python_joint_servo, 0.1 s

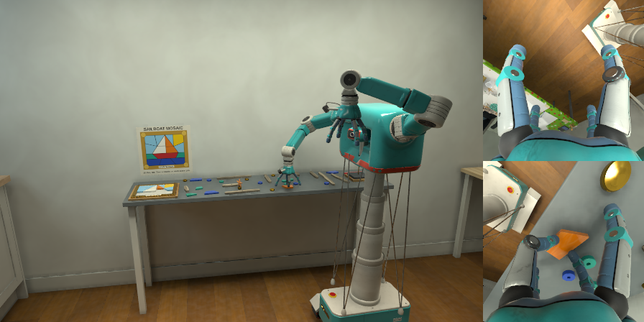R joints 34 70 -66 106 65 -65 144, 352 -391 31, -1 -1 -100, -14 -99 1, 24, tips 0 -18 123, 76 0 122, 0 19 123, -75 0 122. L joints 92 92 -62 99 -68 110 -57, 389 429 485, 0 0 -100, 0 -100 0, 126, tips 0 73 123, 73 0 123, 0 -73 123, -73 0 123. Torso joints 551. Base. Camera 976 1573 738, -16 -95 -26, -99 17 -2
right.servo_j([0.589, 1.223, -1.144, 1.849, 1.137, -1.136, 2.516])
right.gripper.move(0.024)
right.move_thumb(0.000, -0.018, 0.123)
right.move_index(0.076, 0.000, 0.122)
right.move_middle(0.000, 0.019, 0.123)
right.move_ring(-0.075, 0.000, 0.122)
left.servo_j([1.598, 1.599, -1.088, 1.733, -1.189, 1.918, -0.992])
left.gripper.move(0.126)
left.move_thumb(0.000, 0.073, 0.123)
left.move_index(0.073, 0.000, 0.123)
left.move_middle(0.000, -0.073, 0.123)
left.move_ring(-0.073, 0.000, 0.123)
torso.move(0.551)
base.move(0.000, 0.000, 0.000)

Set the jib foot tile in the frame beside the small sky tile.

right.servo_j([0.630, 1.300, -1.127, 1.906, 1.206, -1.164, 2.338])
right.gripper.move(0.009)
right.move_thumb(0.000, -0.007, 0.118)
right.move_index(0.076, 0.000, 0.121)
right.move_middle(0.000, 0.003, 0.115)
left.servo_j([1.597, 1.600, -1.088, 1.734, -1.189, 1.917, -0.992])
